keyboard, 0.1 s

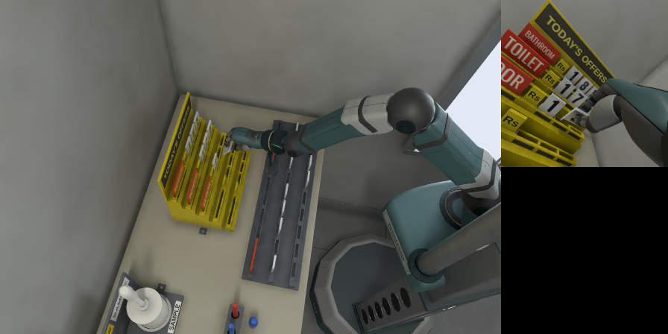R -36 1093 652, -48 86 20, -80 -52 30, 0, tips 15 38 124, 17 54 125, 7 44 63. Base. Camera 1245, 2 88 47, 100 -3 0

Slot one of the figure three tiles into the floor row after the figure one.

> a3 f2 w1
